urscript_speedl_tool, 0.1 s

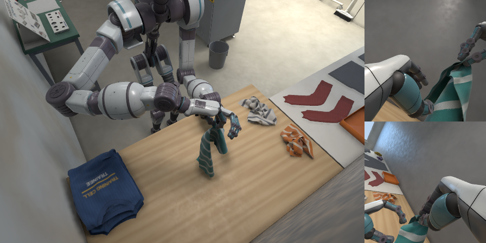R 141 773 517, 44 89 -8, 88 -45 -16, 0, tips 21 44 154, 30 61 154, 7 61 153. L 195 915 545, -20 17 -97, -81 53 26, 45, tips 22 -25 153, 30 -90 155, 6 -90 154. Base. Camera 1971, 0 83 56, 100 0 0

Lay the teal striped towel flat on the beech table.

speedl(in_tool([0.000, 0.000, 0.000, 0.00, 0.00, 0.00]), a=5) # right
rq_move(255) # right
set_thumb([0.000, 0.000, 0.000]) # right
set_index([0.000, 0.000, 0.000]) # right
set_middle([0.000, 0.000, 0.000]) # right
speedl(in_tool([0.004, -0.034, 0.046, 0.00, 0.00, 0.00]), a=5) # left
rq_move(160) # left
set_thumb([0.000, 0.000, 0.000]) # left
set_index([0.000, 0.000, 0.000]) # left
set_middle([0.000, 0.000, 0.000]) # left
set_base([0.000, 0.000, 0.00])
